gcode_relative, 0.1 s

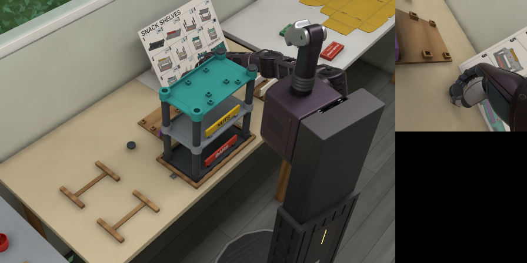R 652 -17 25, 2 2 -100, 68 74 3, 27, tips 13 18 105, 21 57 106, 6 58 106, -8 34 55, -18 33 50. Base. Camera -668 874 1405, 57 -41 -71, -58 -82 1

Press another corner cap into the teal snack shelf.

G91 G1 X0.0 Y0.0 Z0.0 A0.0 B0.0 C0.0 S12.2
M100 (thumb) 0.4 6.5 -1.4
M100 (index) -0.2 -2.6 -0.6
M100 (middle) -0.5 -1.7 -1.5
M100 (ring) 0.0 0.0 -1.0
M100 (little) 0.1 0.0 -0.9
